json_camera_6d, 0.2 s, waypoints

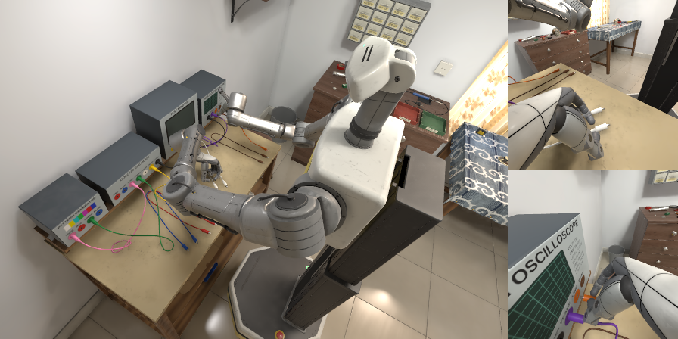R -169 -291 1356, -67 33 66, 47 -50 73, 0, tips 18 40 122, 19 62 124, 7 49 68, -11 46 61. L -191 50 1187, 2 91 41, -82 25 -52, 6, tips 17 -34 122, 18 -67 123, 7 -47 80, -11 -44 71. Base. Camera 1744, 13 -64 -76
{"right": {"position": [-0.169, -0.291, 1.356], "rotation": [-0.570, -0.802, -0.179, 0.472, -0.497, 0.728], "gripper": 0.000, "thumb": [0.018, 0.040, 0.122], "index": [0.019, 0.062, 0.124], "middle": [0.007, 0.049, 0.068], "ring": [-0.011, 0.046, 0.061]}, "left": {"position": [-0.191, 0.050, 1.187], "rotation": [0.574, 0.328, -0.750, -0.819, 0.253, -0.516], "gripper": 0.006, "thumb": [0.017, -0.034, 0.122], "index": [0.018, -0.067, 0.123], "middle": [0.007, -0.047, 0.080], "ring": [-0.011, -0.044, 0.071]}, "base": [0.000, 0.000, 0.000]}

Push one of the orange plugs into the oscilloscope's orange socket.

{"right": {"position": [-0.174, -0.293, 1.359], "rotation": [-0.572, -0.800, -0.181, 0.468, -0.499, 0.729], "gripper": 0.000, "thumb": [0.018, 0.045, 0.120], "index": [0.020, 0.057, 0.122], "middle": [0.007, 0.048, 0.068], "ring": [-0.011, 0.046, 0.061]}, "left": {"position": [-0.191, 0.050, 1.187], "rotation": [0.574, 0.328, -0.751, -0.819, 0.252, -0.516], "gripper": 0.007, "thumb": [0.018, -0.034, 0.122], "index": [0.018, -0.067, 0.123], "middle": [0.007, -0.047, 0.080], "ring": [-0.011, -0.044, 0.071]}, "base": [0.000, 0.000, 0.000]}
